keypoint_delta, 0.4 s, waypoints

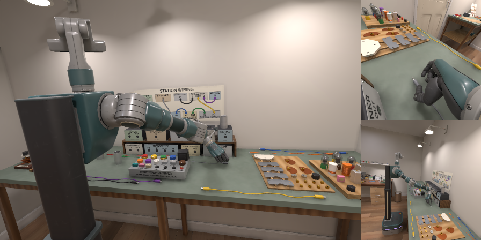R 252 503 1016, 43 89 16, 37 -1 -93, 15, tips 17 26 107, 17 68 108, 6 44 74, -10 40 66, -21 39 60. Base. Camera 529, -1 21 98, 100 6 0

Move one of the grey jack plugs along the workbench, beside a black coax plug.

R505523504501499499500499499t500500500i500500500m500500501r500500501l501500500 B500500500
